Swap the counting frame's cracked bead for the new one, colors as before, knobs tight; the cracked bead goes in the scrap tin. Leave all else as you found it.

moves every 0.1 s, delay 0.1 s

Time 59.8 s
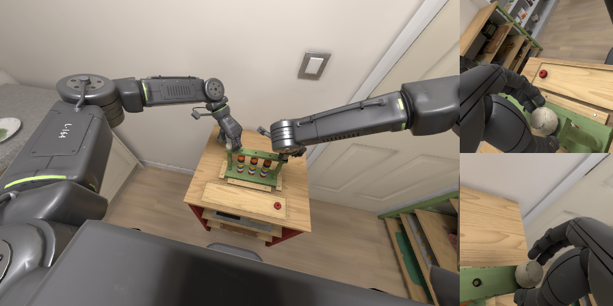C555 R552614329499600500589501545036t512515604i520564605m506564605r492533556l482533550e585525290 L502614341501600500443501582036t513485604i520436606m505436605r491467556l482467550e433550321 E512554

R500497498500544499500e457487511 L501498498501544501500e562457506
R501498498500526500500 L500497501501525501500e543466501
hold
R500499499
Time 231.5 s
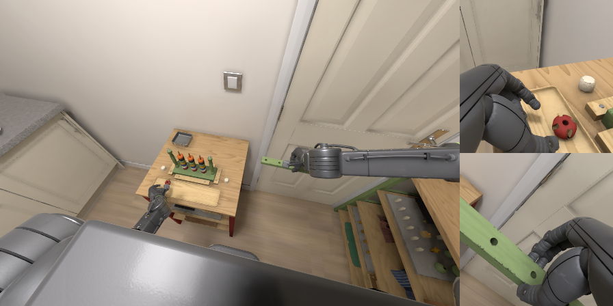C554 R560621322500600500523500597023t512521604i519557605m506557605r492536547l482535543e616541270 L416684330514573567598500479022t513485605i512436605m506464562r492466555l482467550e421619230 E512554

L503508510
L504511514
L504512515
L503511513
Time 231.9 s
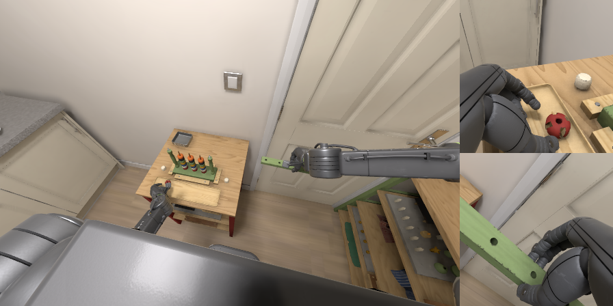C554 R560621322500600500523500597023t512521604i519557605m506557605r492536547l482535543e616541270 L417687334514573567598500479022t513485605i512436605m506464562r492466555l482467550e424621235 E512554

L502510510
L501506506
hold
hold
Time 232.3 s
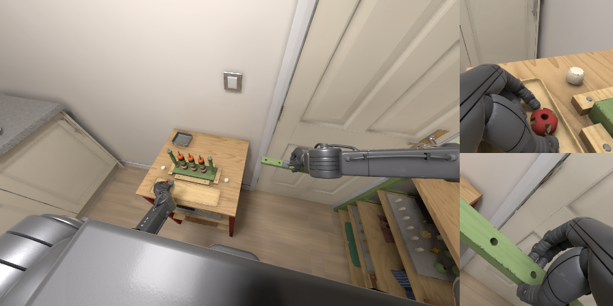C554 R560621322500600500523500597023t512521604i519557605m506557605r492536547l482535543e616541269 L418690337514573567598500479022t513485605i512436605m506464562r492466555l482467550e426622238 E512554

hold
Lt500497500i500503500
Lt500495500i500505500
Lt500495500i500505500
Lt500495500i500505500
